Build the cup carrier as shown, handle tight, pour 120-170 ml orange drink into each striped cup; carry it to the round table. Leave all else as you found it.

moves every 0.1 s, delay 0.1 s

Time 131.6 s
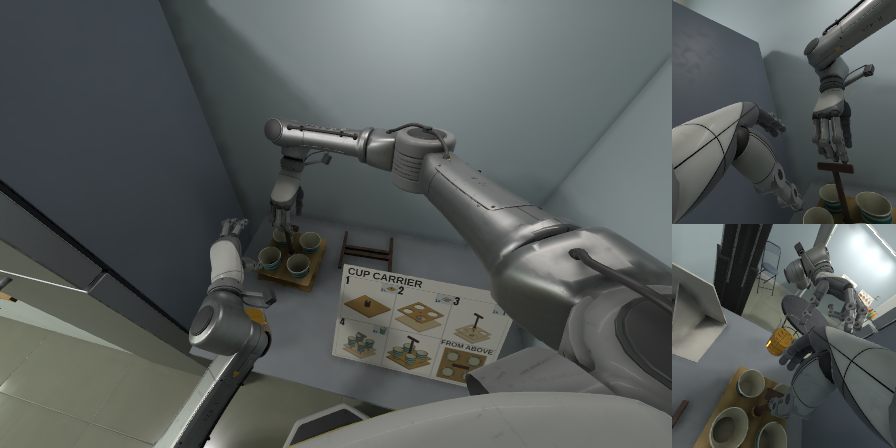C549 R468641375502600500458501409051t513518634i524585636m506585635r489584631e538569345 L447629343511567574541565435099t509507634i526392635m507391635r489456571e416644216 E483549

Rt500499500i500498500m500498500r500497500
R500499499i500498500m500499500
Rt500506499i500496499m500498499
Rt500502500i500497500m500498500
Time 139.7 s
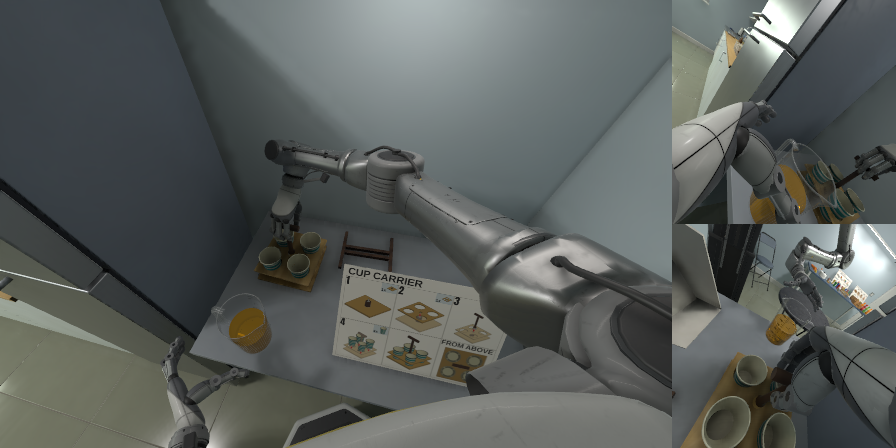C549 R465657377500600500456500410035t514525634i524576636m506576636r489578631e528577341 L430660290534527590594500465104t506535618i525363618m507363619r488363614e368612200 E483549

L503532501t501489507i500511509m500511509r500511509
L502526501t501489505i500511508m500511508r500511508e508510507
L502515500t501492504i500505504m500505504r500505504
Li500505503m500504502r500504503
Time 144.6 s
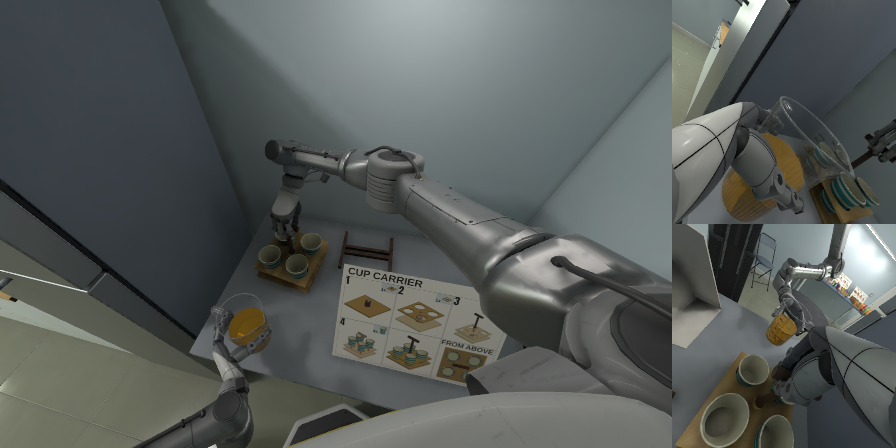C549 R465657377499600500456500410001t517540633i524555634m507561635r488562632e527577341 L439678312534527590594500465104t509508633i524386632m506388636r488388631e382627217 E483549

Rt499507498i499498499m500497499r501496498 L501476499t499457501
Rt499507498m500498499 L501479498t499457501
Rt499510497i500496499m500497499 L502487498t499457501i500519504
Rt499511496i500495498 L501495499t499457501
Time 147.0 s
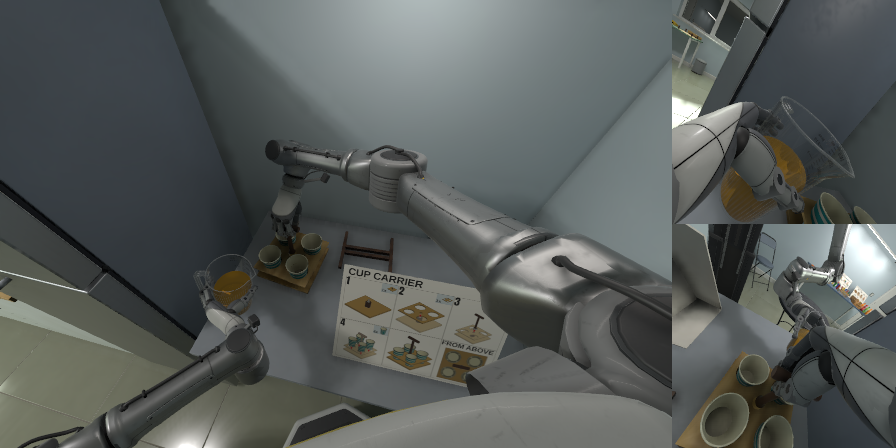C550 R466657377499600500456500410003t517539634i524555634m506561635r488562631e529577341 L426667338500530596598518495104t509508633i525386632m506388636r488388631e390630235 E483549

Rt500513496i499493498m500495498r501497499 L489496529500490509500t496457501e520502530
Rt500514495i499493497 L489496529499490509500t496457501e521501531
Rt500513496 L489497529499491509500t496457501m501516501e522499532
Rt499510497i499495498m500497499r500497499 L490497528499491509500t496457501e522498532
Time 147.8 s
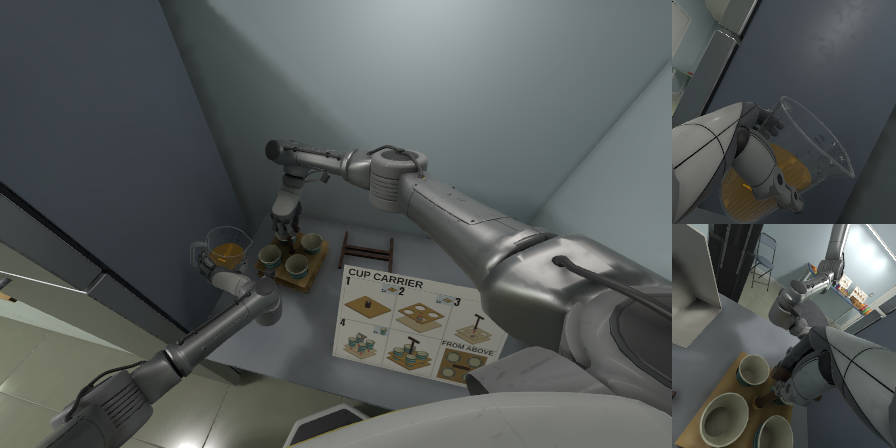C550 R466657376499600500456500410002t517540634i524555634m507561636r489562631e529577340 L415666362468526591589541520104t509508633i525386632m507388636r489388631e406630257 E483549

Rt499506498 Lt495458501
Rt499504499i499498500m500499500r500498499 Lt495458501
Rt499503499i500499500m500500499r500499499 Lt495458501
Rt499503500i500500499r500499500 L501497499t495458501
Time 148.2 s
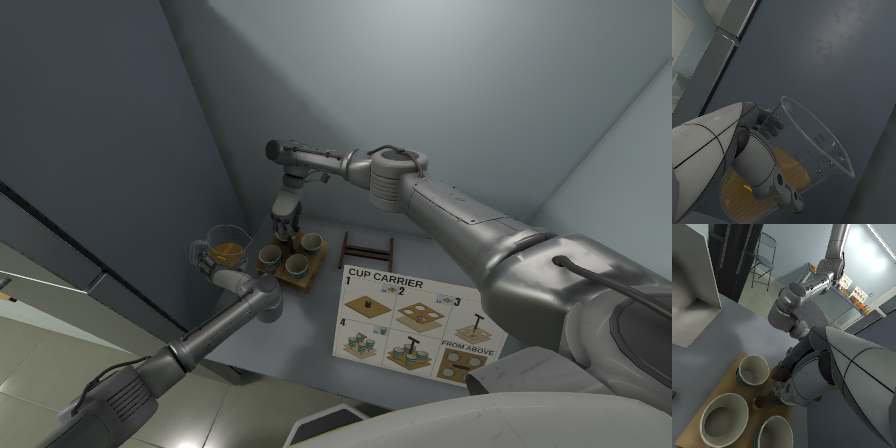C550 R466657377499600500456500410003t517538634i524555634m507560636r489561631e529577341 L414666363467526591589541521104t509508633i525386632m507388636r489388631e407630258 E483549

Rt499502499i500500499 L502498499499500503500t495458501
Rt500502499r500499500 L504500500498500507500t495458501
Rt500503499i500499500 L505502500497500511500t495458501
Rt500505499i500498500r500498499 L506502500497500512500t495458501
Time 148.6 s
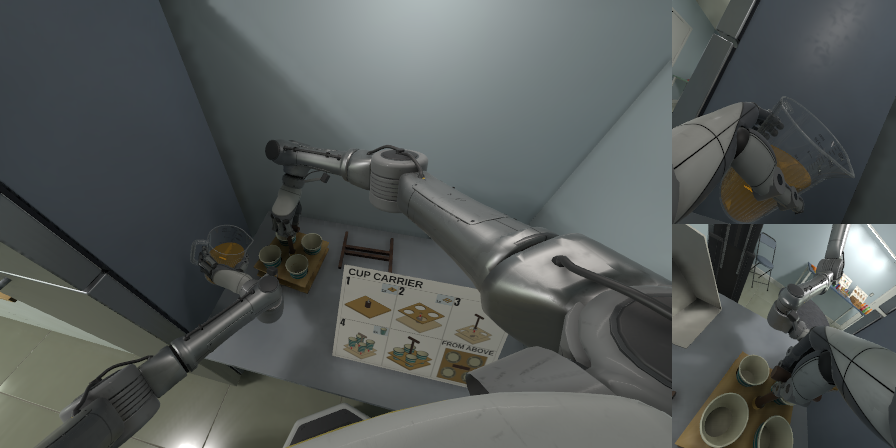C550 R466656377499600500456500410005t516538634i524556634m507561635r489562632e529577341 L415667363466525590587545520104t509508633i525386632m507388636r489388631e408630259 E483549

Rt500509498i499495499m499498500 L506502500497499512500t495458501
Rt500509497i499495498 L506502501497499512500t494458501
Rt500508497 L506502500496500512500t494458501
Rt500506498i500497499 L505502500496500511500t494458501
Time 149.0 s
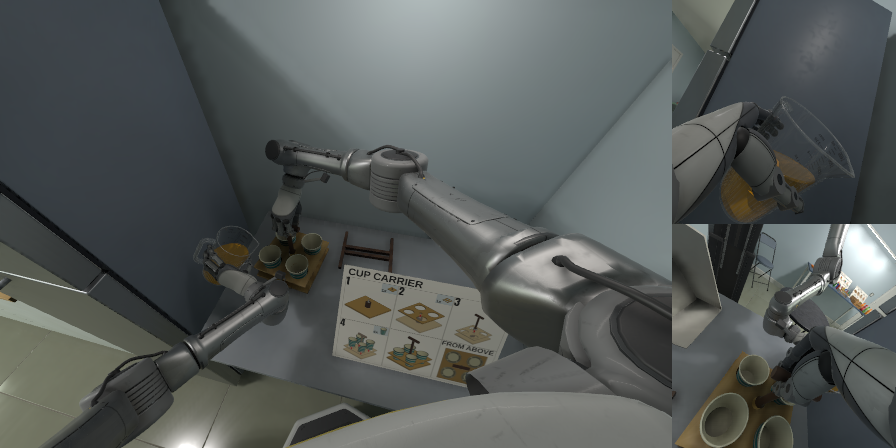C550 R466657377499600500456500410003t517539634i524555634m506561636r489562631e529577341 L417669364461523589578560519104t509508633i525386632m507389636r489388632e413631262 E483549

Rt499504499m500498499 L504503499497500511500t502452502i499524505m500517500r500506501e511497510
Rt500506499 L503503499497500510500t502452502e511497510
Rt499506499 L502502499497500509500t502451502
Rt499505499m500499500 L502501499497500509500t502450502
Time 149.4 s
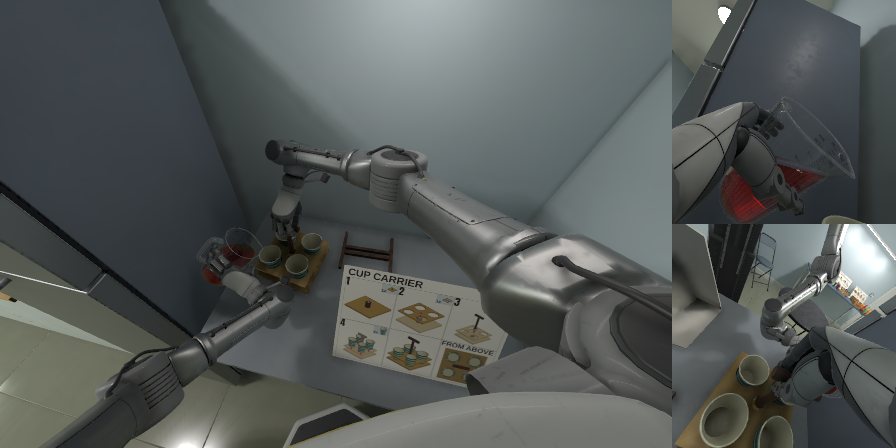C550 R466657376499600500456500410004t517538634i525555635m506561636r489562631e529577340 L418672364457521588566573515104t509510633i524387633m506389636r488389632e418630265 E483549

Rt499504499i499498499r500499500 L502499498497500508500t502450502r501506501
Rt500503499i499499500 L502496498498500507500t502450502
Rt500503499 L502493498498500507500t502450502
Rt500503499i500499500 L502492499498500507500t502450502
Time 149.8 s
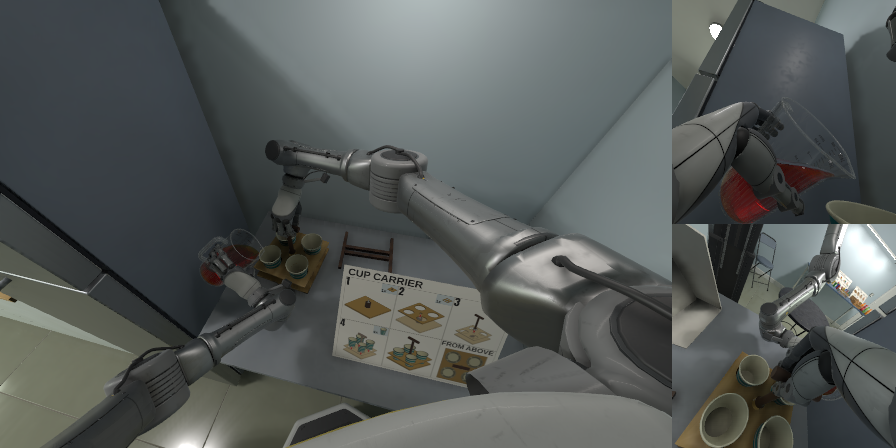C550 R466657377499600500456500410004t516538634i524556635m506561636r489562632e529577340 L418672364455519587559579513104t509510633i524387633m506389636r488389632e419630265 E483549

Rt500502499i500500499 L501493499498500506500t502450502
L501494499t502450502
Lt502450502
Rt500504499i500498500 L501496498500500502500t502450502
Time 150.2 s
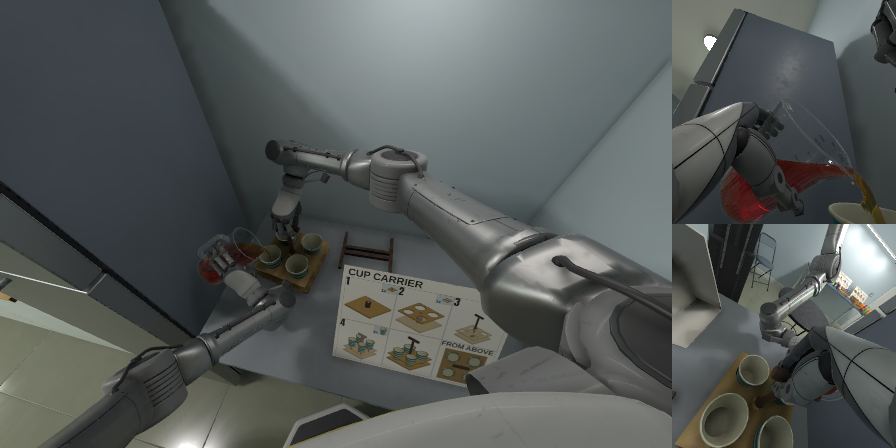C550 R466657377499600500456500410005t516538634i524557634m506561636r488562632e529577340 L419671365454518587554584511104t509510633i524387633m506389636r488389632e418630265 E483549

Rt500506499i500497500m500498499 Lt502450502
Rt500508498i500496499 Lt502450502
Rt500507499r500498499 L501496499499500502500t502450502
Rt500505499i499498499 Lt502450502
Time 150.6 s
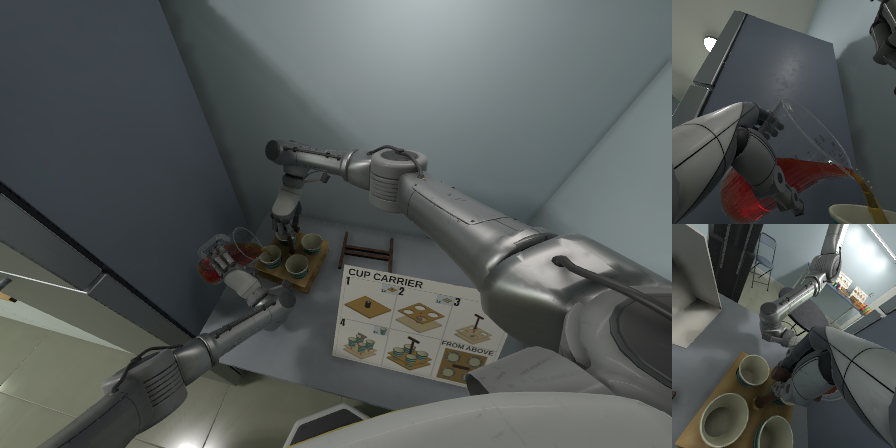C550 R466657377499600500456500410004t517538634i525556635m506561636r488562632e529577340 L419670364454517587553584511104t509510633i524387633m506389636r488389632e418630265 E483549

Rt500503499 Lt502450502
Rt500503499r500499500 L501497498500500502500t502450502
Rt500503499i500499500m500499499 L501496498t502450502
Rt500502499 Lt502450502
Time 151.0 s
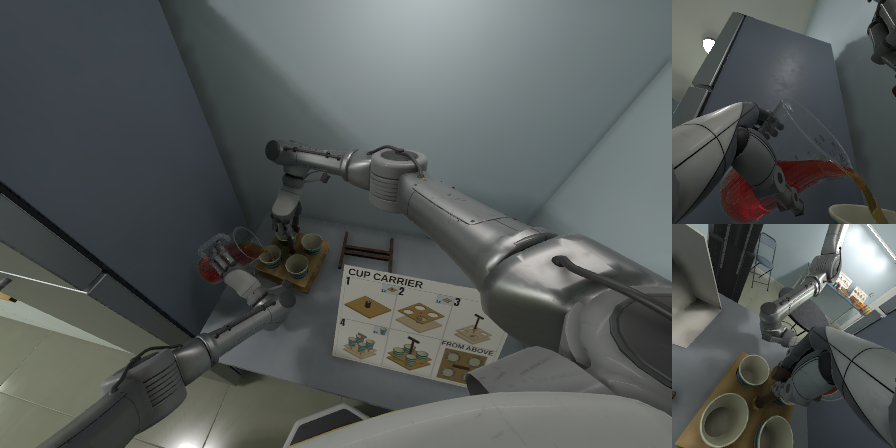C550 R466657377499600500456500410004t516538634i524556635m507561636r488562631e529577340 L419670365454517587552585511104t509510633i524387633m506389636r488389632e418630265 E483549

Ri501500500 Lt502450502
Rt500502500m500499500 L501497499499500502500t502450502
Rt500503499i500499499 L501496499t502450502
Rt500505499i499498499 Lt502450502
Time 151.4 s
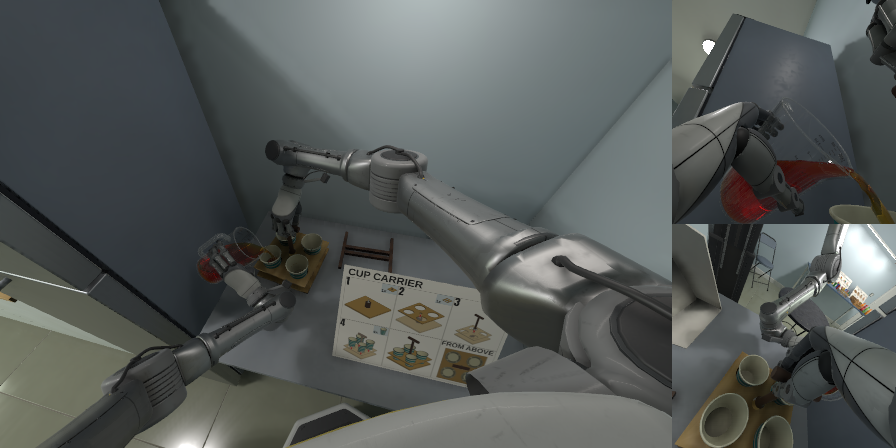C550 R466657377499600500456500410005t516538634i525556635m507561636r488562632e529577340 L419670365453517587551585511104t509510633i524387633m506389636r488389632e418630265 E483549

Rt500505499i499497499 Lt502450502
Rt500504499m500498499 L501497498500500502500t502450502
Rt500504499 Lt502450502
L501496499499500502500t502450502
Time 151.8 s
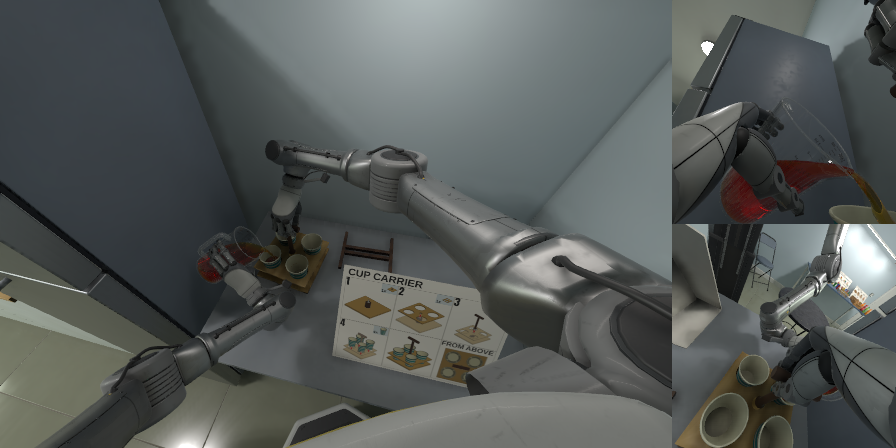C550 R466657377499600500456500410004t516538634i524556635m507561636r488562632e529577340 L419670365453517587550586511104t509510633i524387633m506389636r488389632e418630265 E483549

Rt500503500i500499500m500499500 Lt502450502
Lt502450502
Rt500502500i499500500 L501497498500500502500t502450502
Rt500502499i499500500 L501496498t502450502
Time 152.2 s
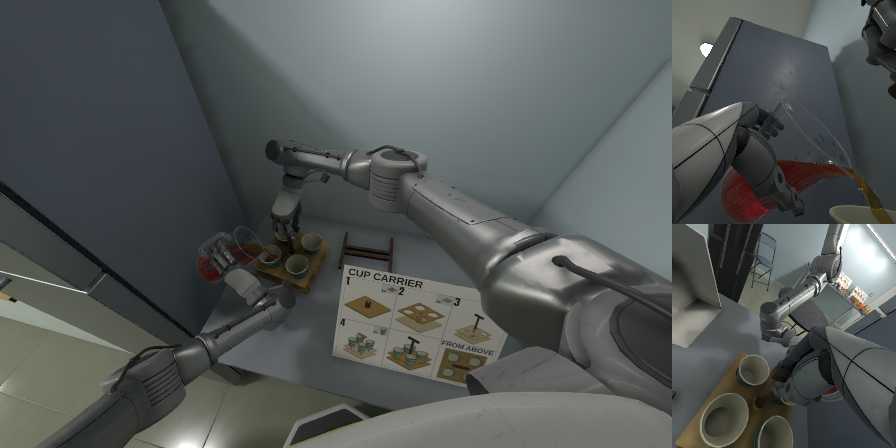C550 R466657377499600500456500410005t516538635i525556635m507561636r488562632e529577341 L419669365453517587549586510104t509510633i524387633m506389636r488389632e418630265 E483549

Lt502450502
Ri501500500 Lt502450502
L501497499499500502500t502450502
L501496499t502450502
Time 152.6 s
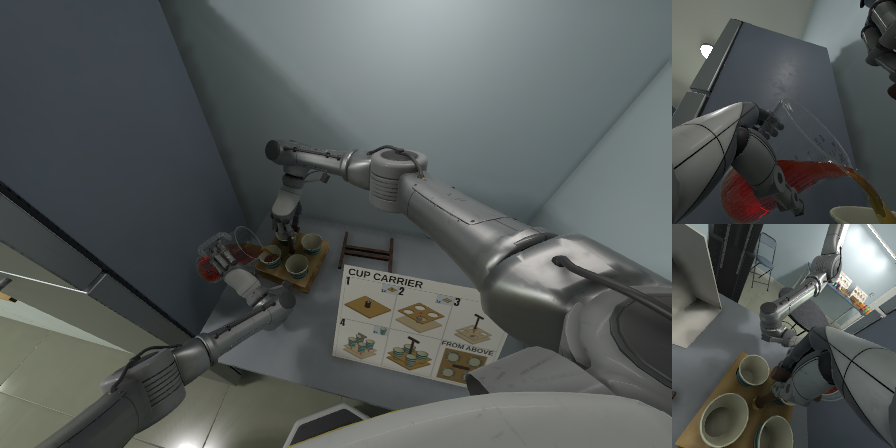C550 R466657377499600500456500410005t516537634i524557635m507561636r488562632e529577341 L419669365453516587548587510104t509510633i524387633m506389636r488389632e418630265 E483549

Lt502450502
Lt502450502
L500499498501500498500t502450502
L498502498503500492500t502450502e504500504
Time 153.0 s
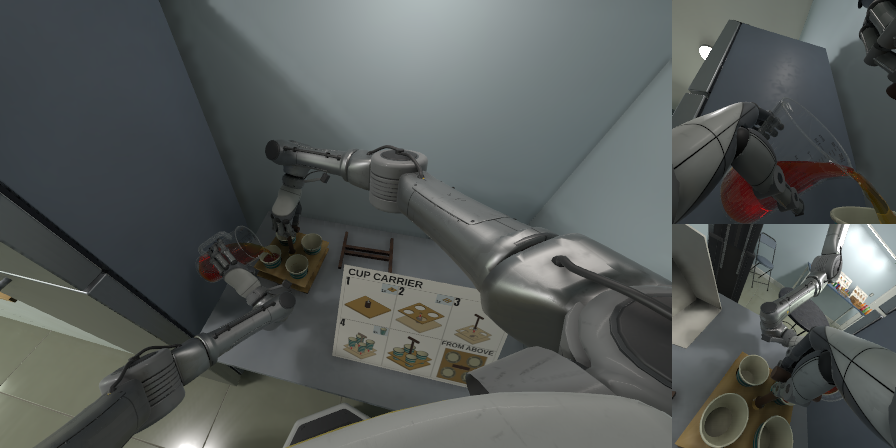C550 R466657377499600500456500410005t516537634i525557635m507561636r488562632e529577341 L419669365453516587548587510104t509510633i524387633m506389636r488389632e417630265 E483549

L498503497504500487500t502450502
L498500498504500485500t502450502
L499499497503500489500t502450502
Lt502450502
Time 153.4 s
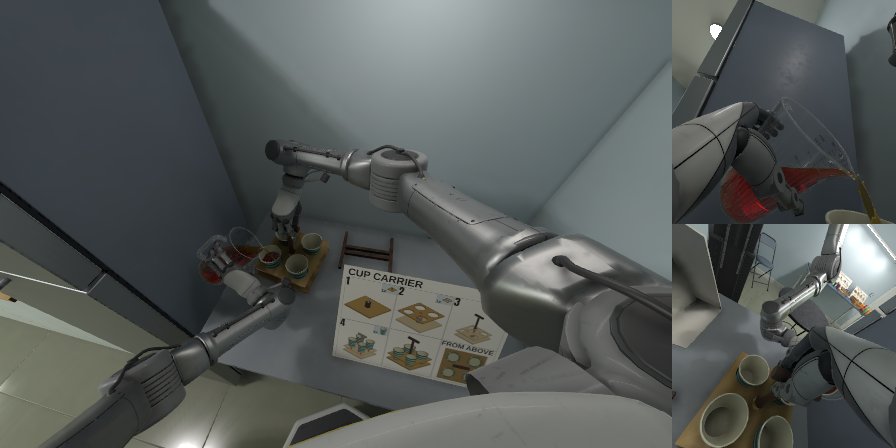C550 R466656377499600500456500410005t516537634i525557635m507561636r488562632e529577341 L418671365456520588564575515104t509510633i524387633m506389636r488389632e417630264 E483549

L501497499500500500500t502450502
Lt502450502
Lt502450502
L501497498t502450502
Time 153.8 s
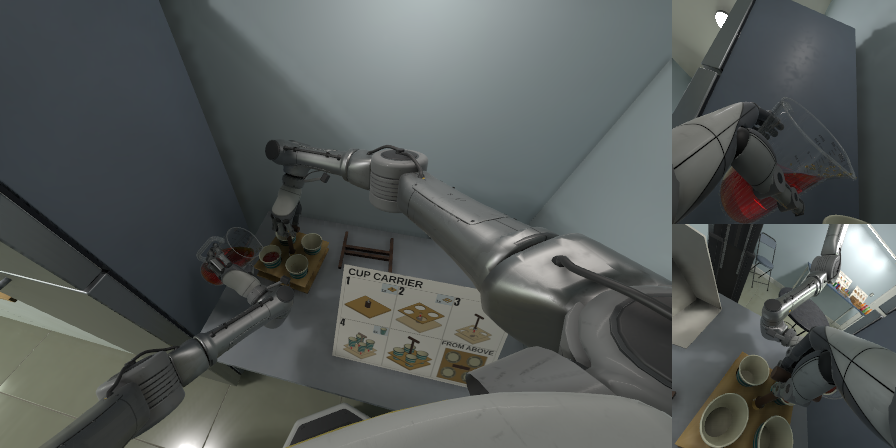C550 R466656377499600500456500410005t516537634i525557635m507561636r488562632e529577341 L418671365457521588566573515104t509510633i524387633m506389636r488389632e417630264 E483549

Lt502450502
Lt502450502
Lt502450502
Lt502450502
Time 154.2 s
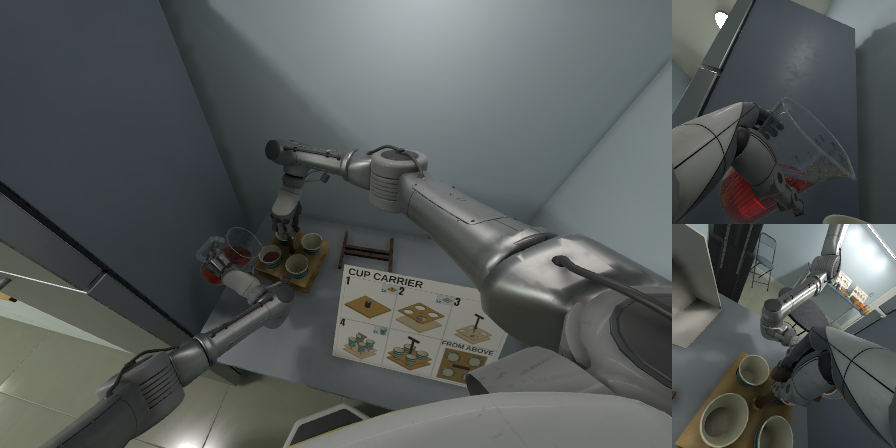C550 R466656377499600500456500410005t516537634i525557635m507561636r488562632e529577341 L418671365457521588566574515104t509510633i524387633m506389636r488389632e417630264 E483549

Lt502450502
Lt502450502
Lt502450502
Lt502450502
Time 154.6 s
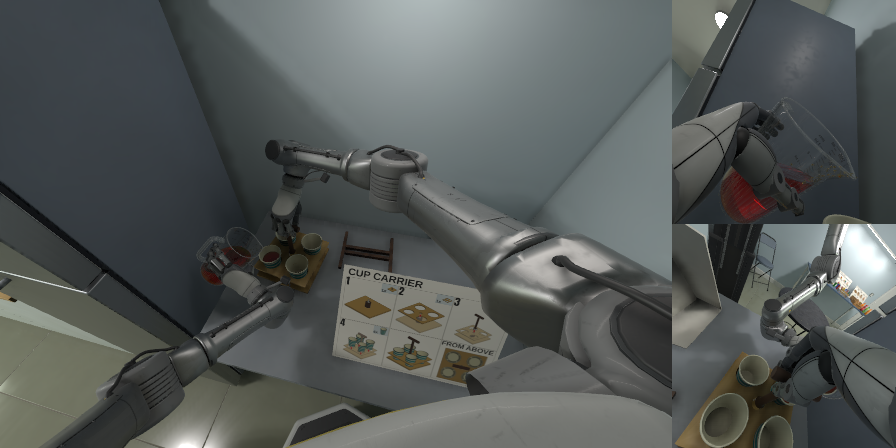C550 R466656377499600500456500410005t516537634i525557635m507561636r488562632e529577341 L418671365457521588566574515104t509510633i524387633m506389636r488389632e417630264 E483549

Lt502450502
Lt502450502
Lt502450502
Lt502450502
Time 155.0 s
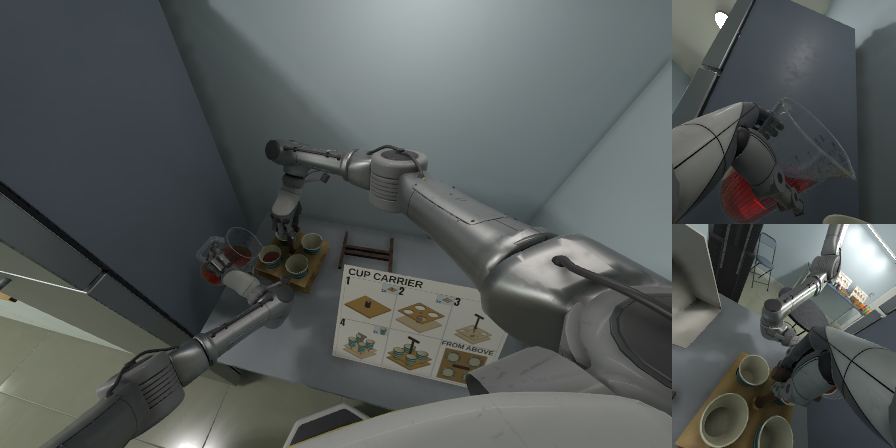C550 R466656377499600500456500410005t516537634i525557635m507561636r488562632e529577341 L418671365457521588566574515104t509510633i524387633m506389636r488389632e417630264 E483549

Lt502450502
Lt502450502
Lt502450502
Lt502450502
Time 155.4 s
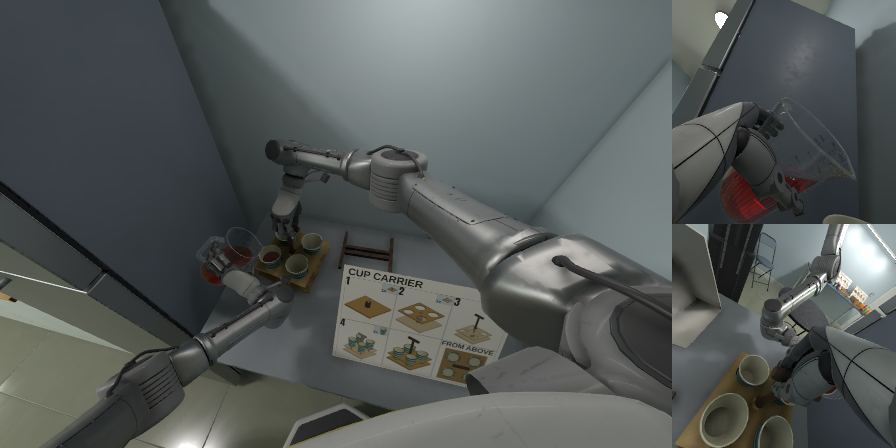C550 R466656377499600500456500410005t516537634i525557635m507561636r488562632e529577341 L418671365457521588566574515104t509510633i524387633m506389636r488389632e417630264 E483549

Lt502450502
Lt502450502
Lt502450502
R501498497501501500500 Lt502450502
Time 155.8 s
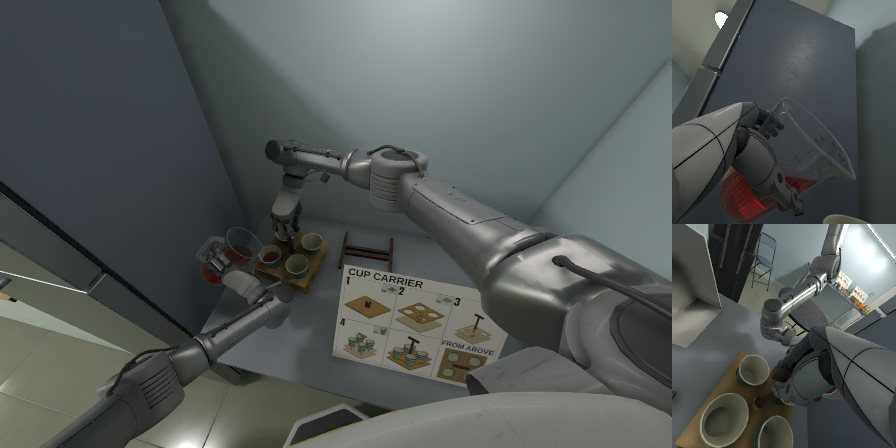C550 R466656377499600500456500410005t516537634i525557635m507561636r488562632e529577341 L418671365457521588566574515104t509510633i524387633m506389636r488389632e417630264 E483549

R501498496501505500500 L502497498t502450502
R501498496500510500500 L502497497499501501500t502450502
R501498496500514500500 L502496496t502450502
R500498495500517500500 L502496495499501502500t502450502
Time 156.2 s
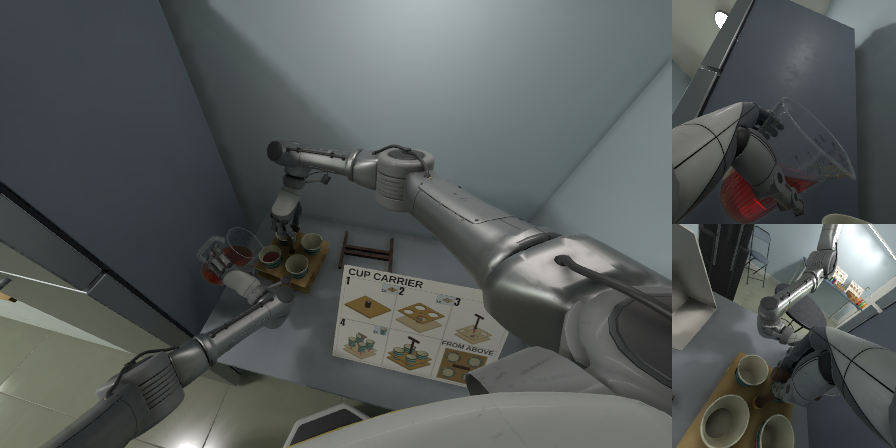C550 R465656376500600500450500413006t516536635i525557635m507561636r488562632e533577341 L418671364457521588566574514104t509510633i524387633m506389636r488389632e417630264 E483549

R499498494500521501500e527500504 Lt502450502
R498498495500526501500t501504499 L502497496t502450502
R498498495500530501500 L502497495499500502500t502450502
R497498496501533500500t502508499 L502497495498501502500t502450502
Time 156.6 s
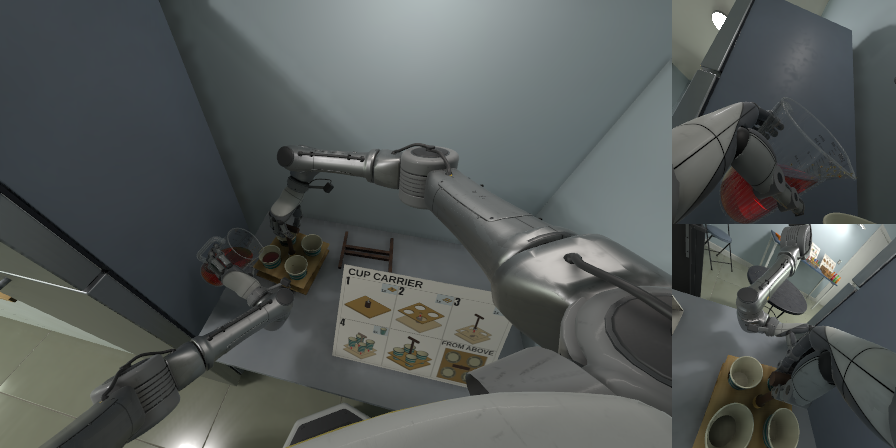C550 R464656375500600500426500432011t515533635i525557635m507562637r488564633e546577343 L419670363458521588566574513104t509510633i524387633m506389636r488389632e415631263 E483549

R496498497501536500500t502509498i499499499m499497498e529493502 L502497496t502450502
R495498497501537501500t502511498i499498499e524489503 L501497496t502450502
R495498497501537501500 L501497496499501502500t502450502
R495498498501535501500t502511498 L502498496t502450502e499498503
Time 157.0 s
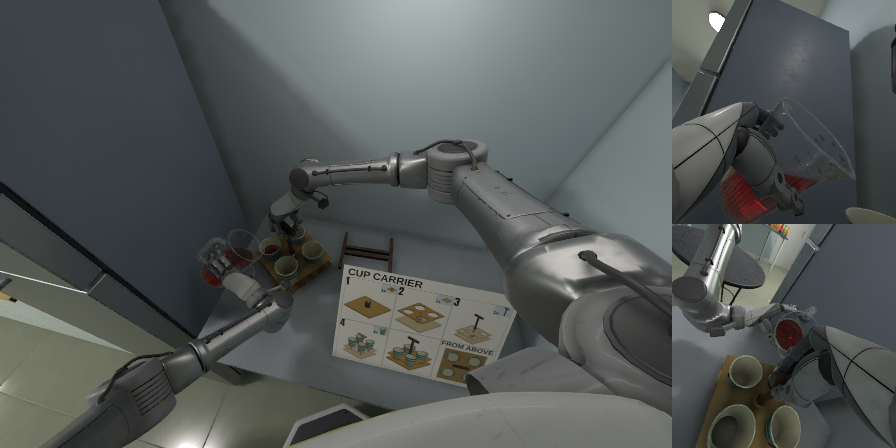C550 R462657374502600500403502477010t516533635i524556634m507563636r488564633e558574344 L419670362459522588565575512104t509510633i524387633m506389636r488389632e414631262 E483549

R495498498501531502500t502514496i500498499m499494498e511510496 L502498496t502450502e501497504
R495498498501527502500r501495498 L501497496499500501500t502450502e500499502
R497498499501523501500t502510497i500499500 Lt502450502e499500501
R498498499501519500500t501508498 L501497497t502450502
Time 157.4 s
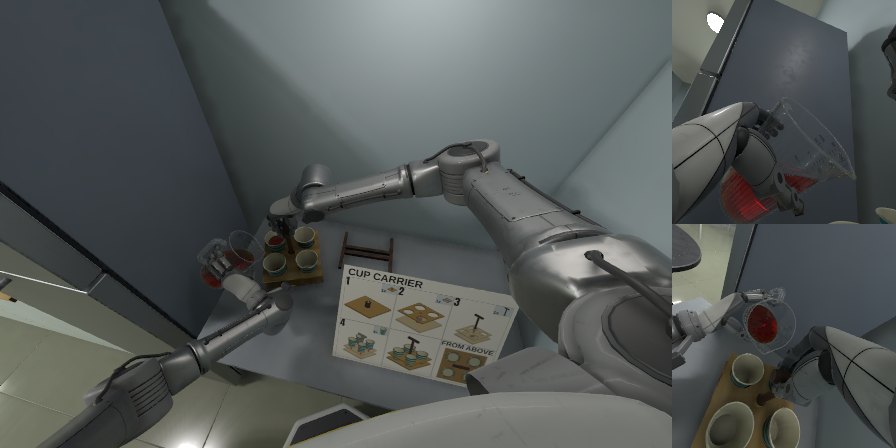C550 R460657374501600499402501522006t516537635i524554634m506564637r488564633e564577343 L420671361459523588564576510104t509510633i524387633m506389636r488389632e413631261 E483549

R498498500501515500500t501509498i500498500m500493497 L501498497499501502500t502450502
R498497499501512500500 L501498497t502450502
Rt501509498i500499500m500494498 L501497497t502450502
Rt501507498i500501500 Lt502450502
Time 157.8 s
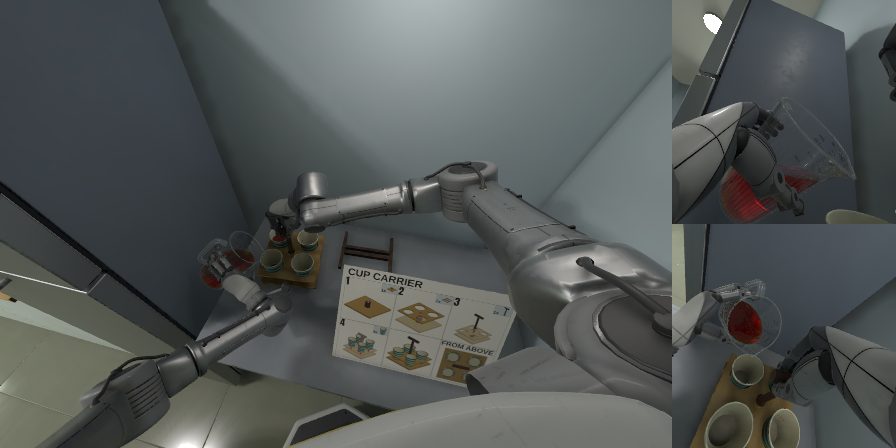C550 R459656374500600500410500544006t516536635i524554634m507563637r489564632e565585340 L420671361460523588564577509104t509510633i524387633m506389636r488389632e412631261 E483549

Rt501505498m499495498 Lt502450502
R501498499t501504499i500501500r500497499 Lt502450502
Rt501504499i500501500m500496498 Lt502450502
Rt501506499m500495498 Lt502450502
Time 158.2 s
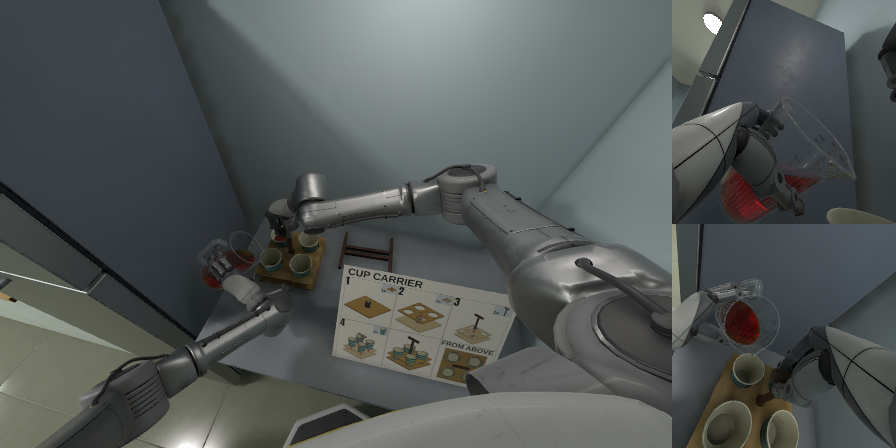C550 R459657374500600500411500545006t516536634i525555634m506563637r489563632e565585340 L420671360460523588564577509104t509510633i524387633m506389636r488389632e412631261 E483549

Rt501508498i500499500 Lt502450502
Lt502450502
Rt501507498r500497499 Lt502450502
Rt501506499 Lt502450502
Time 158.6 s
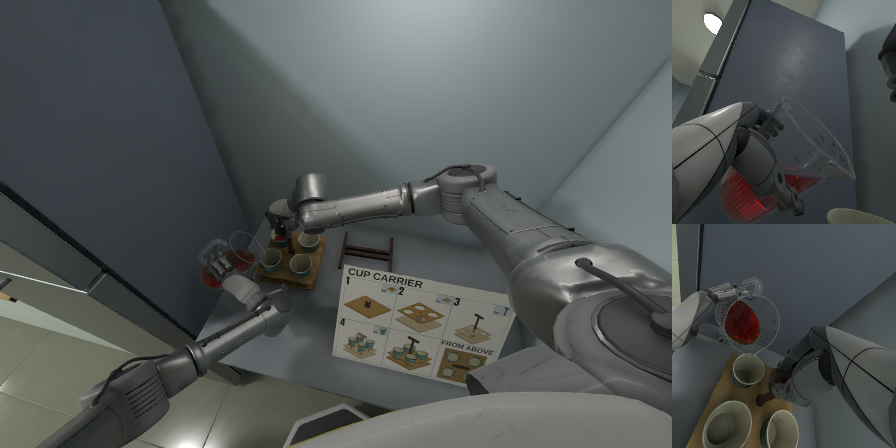C550 R459657375500600500411500545006t516537635i525555635m507563637r489563632e565585340 L420671360460523588564577509104t509510633i524387633m506389636r488389632e412631261 E483549

Rt501505499i500501500 L498498499499500503500t502450502
Rt501504499m499496498 L496499499499500506500t502450502
L497498498498500508500t502450502
Rt501504499i500501500 L501496498497500508500t502450502
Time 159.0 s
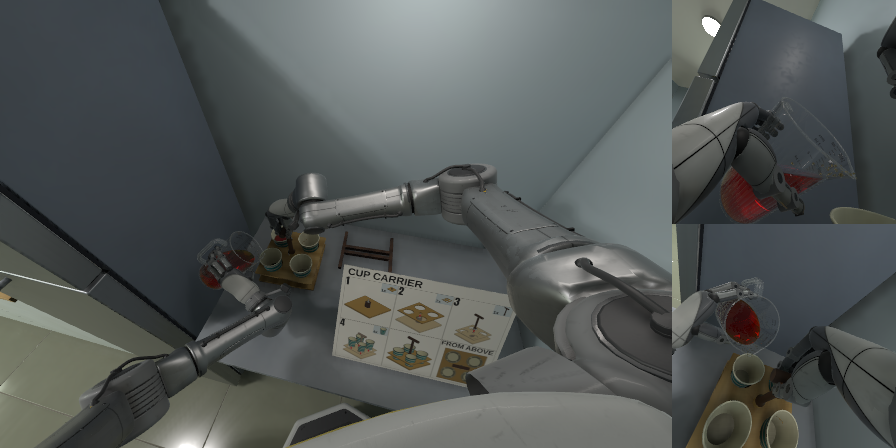C550 R459656375500600500411500545007t516536635i525555635m507563637r488563632e565585340 L419671361459523588561579508104t509510633i524387633m506389636r488389632e412631261 E483549

Rt501505499 L502494499498500508500t502450502
Rt501507498i500499500m500495498 L502493499498500508500t502450502
Rt501509498 L502493499498500507500t502450502
L502493499498500506500t502450502
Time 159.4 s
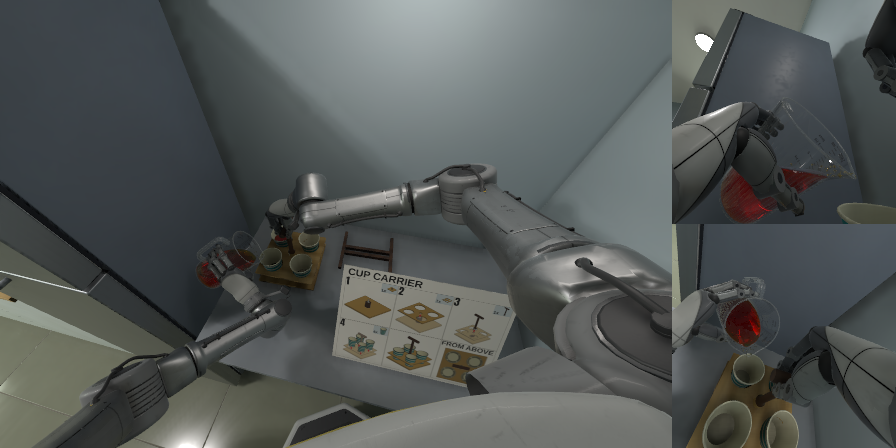C550 R459657375500600500411500545007t516536635i525556635m506563636r488563632e565585340 L419670360456521587552585506104t509510633i524387633m506389636r488389632e411630261 E483549

Rt501508498 L502494499t502450502
Rt501506498 Lt502450502
Rt501505499 L501497499500500502500t502450502
Rt500504499i500501500m500496498 Lt502450502
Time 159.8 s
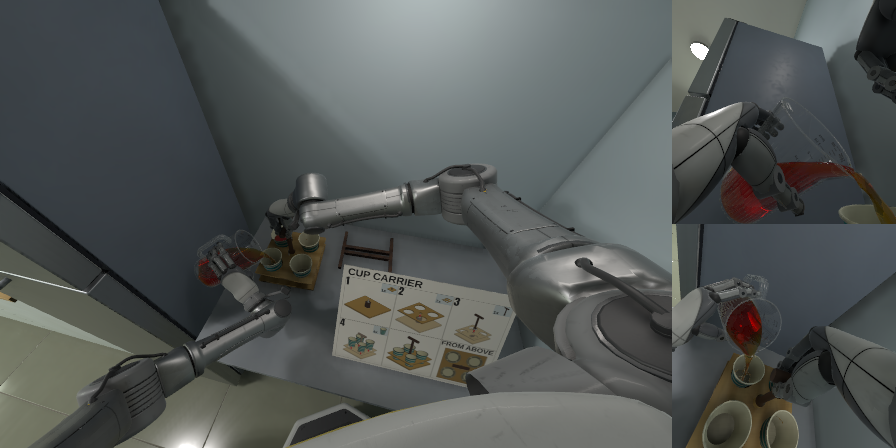C550 R459657375500600500411500545006t516537634i525555635m507563636r488563632e565585340 L420668361455520587548588504104t509510633i524387633m506389636r488389632e411630262 E483549

L501496498t502450502
L501496498499500501500t502450502
Rt501505499 L501497498499500502500t502450502
Rt501506499i500499500m499495499 Lt502450502
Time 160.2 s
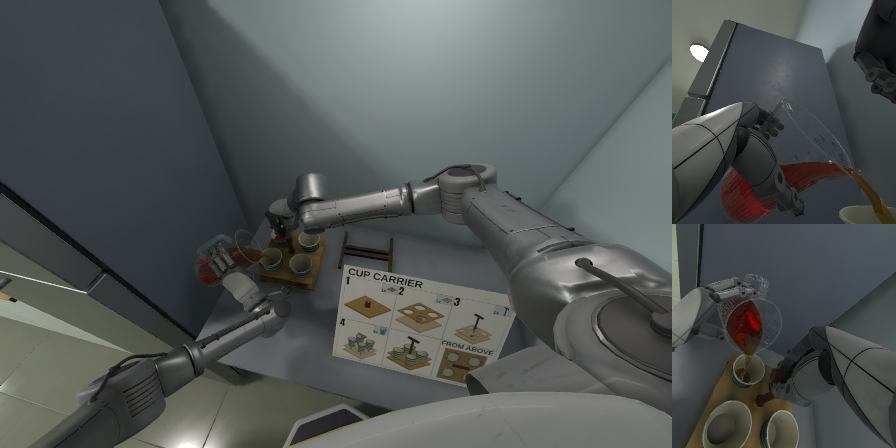C550 R459657375500600500411500545007t516536635i525556635m507563636r488563632e565585340 L420668361455520587547588504104t509510633i524387633m506389636r488389632e410630262 E483549

L501497499t502450502
Lt502450502
Rt501505499m500496498 L500496499500500502500t502450502
Ri500501500 Lt502450502e500497505
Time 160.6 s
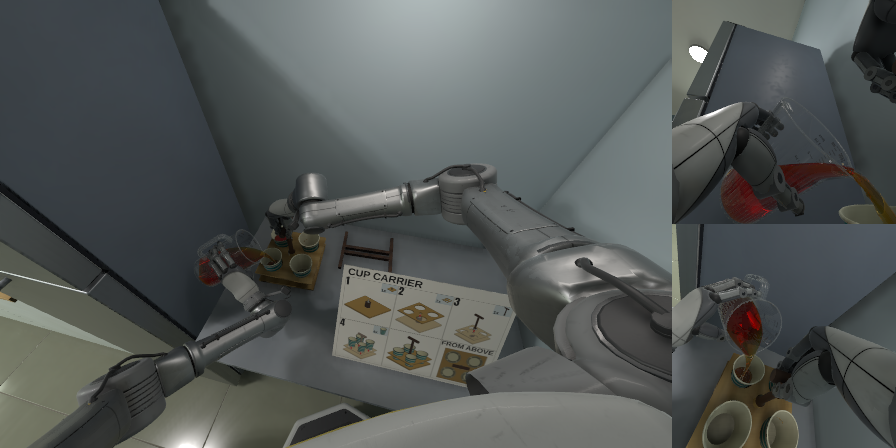C550 R459656375500600500411500545007t516536635i525555635m506563637r488563632e565585340 L420668361455520587546589504104t509510633i524387633m506389636r488389632e410630262 E483549

Rt501504499 Lt502450502
L501497498499500501500t502450502
L501497498499500502500t502450502
Rt501503499i500501500 Lt502450502
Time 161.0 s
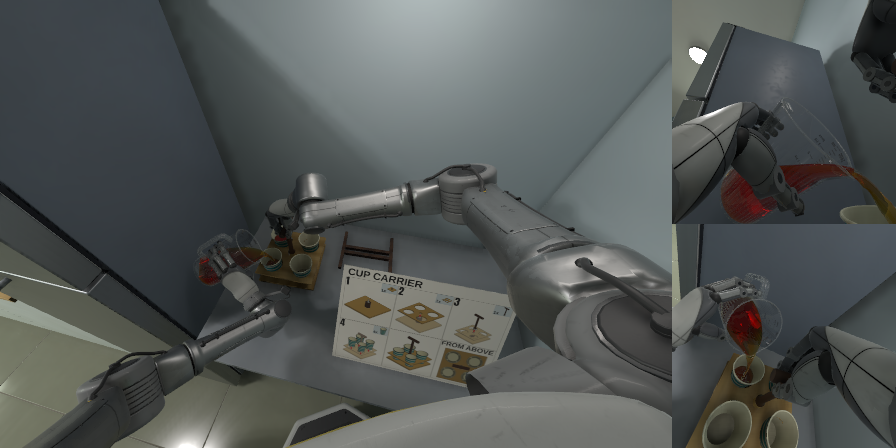C550 R459657375500600500411500545007t516536635i525556635m507563637r488563632e565585340 L420668361455520587545589504104t509510633i524387633m506389636r488389632e410629262 E483549

Lt502450502
L501496498t502450502e503503498
Rt501505499 L501496498500500502500t502450502e504504496
Rt501508498i500498500m499496498 Lt502450502e504504496
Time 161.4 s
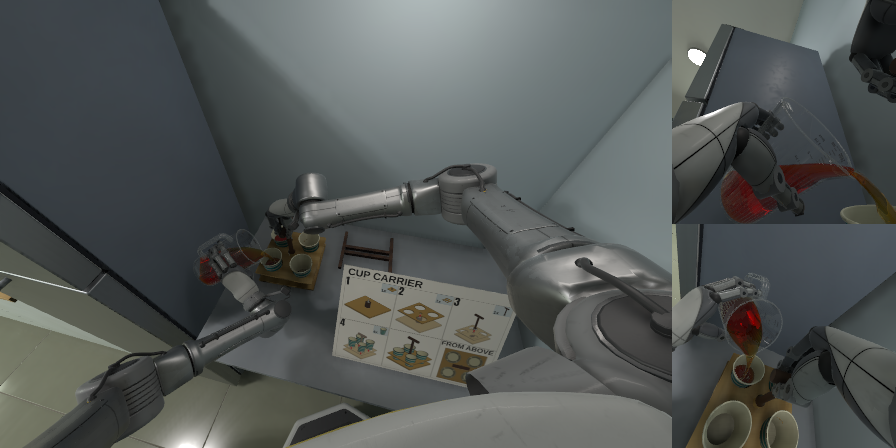C550 R459657375500600500411500545008t516536635i525557635m507562637r488563632e565585340 L420667361454519587545589503104t509510633i525387633m506389636r489389632e410630262 E483549

Rt501509498m499495498 Lt502450502
Rt501508498 L501497499499500501500t502450502
Rt501507498m500495498 L501496499499500502500t502450502
Rt501505499 Lt502450502
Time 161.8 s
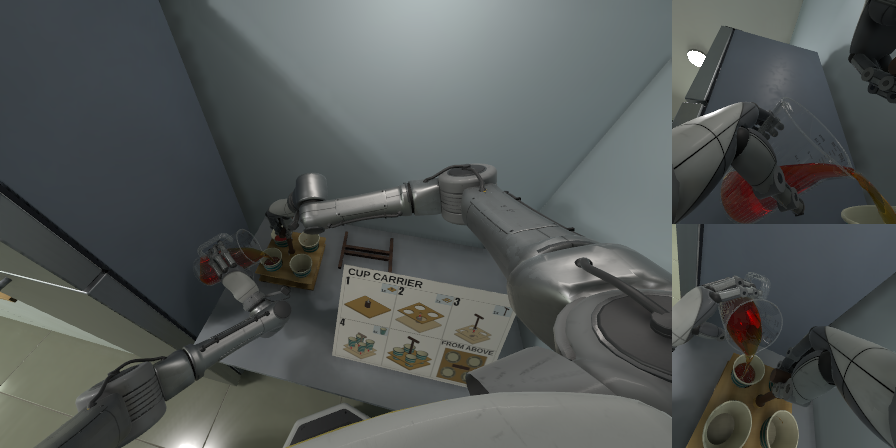C550 R459657375500600500411500545006t516537635i525555635m506563637r488563632e565585340 L420667361454519587543590503104t509510633i525387633m506389636r489389632e410631260 E483549

Ri500501500m500496498 L501497498t502450502
Rt501504499 Lt502450502
Rt501504499 L501497498500500502500t502450502
Rt501503499 Lt502450502
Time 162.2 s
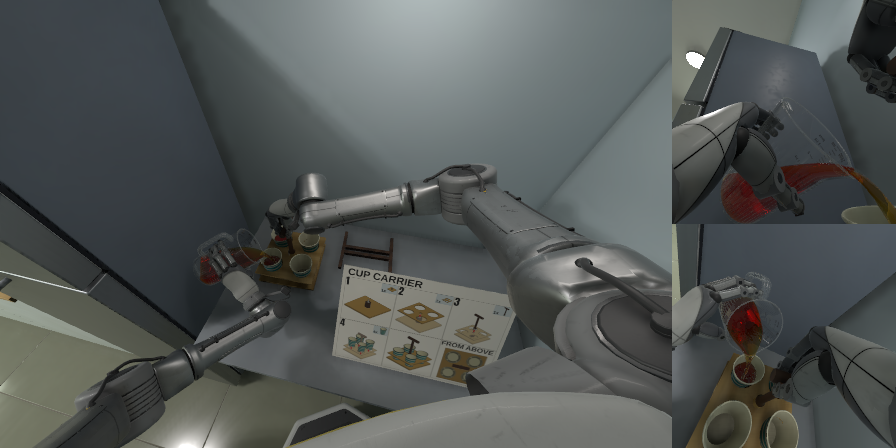C550 R459657375500600500411500545007t516536635i525556635m507563636r488563632e565585340 L420667361454519587543590503104t509510633i525387633m506389636r489389632e410631260 E483549

Rt501504499 L501497499t502450502
Rt501505499 Lt502450502
Rt501508498i500499499m499495498 L499500498501500496500t502450502
Rt501508498 L497503497503500489500t502450502
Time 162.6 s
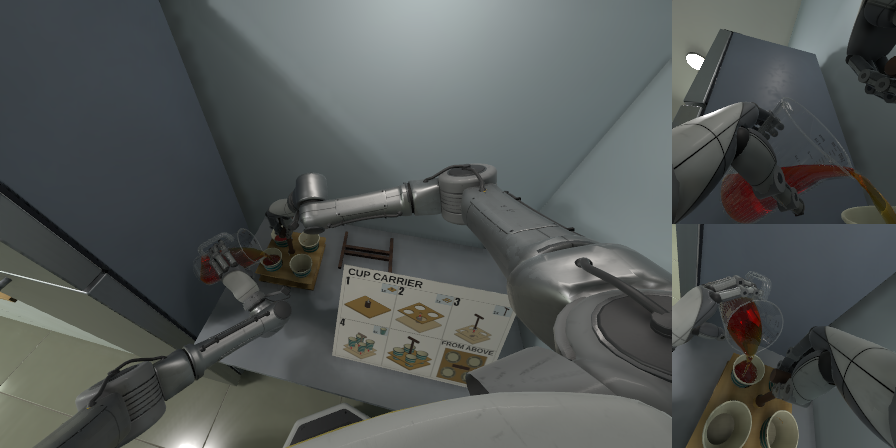C550 R459657375500600500411500545007t516536635i525556635m507563636r488563632e565585340 L420667361454518587542591503104t509510633i525387633m506389636r489389632e411631260 E483549

L497504497504500485500t502450502
Rt501509498i499499500r500496498 L498503497505500486500t502450502
Rt501510497i499498500m500494498 L499501497503500491500t502450502
Rt501511497 Lt502450502
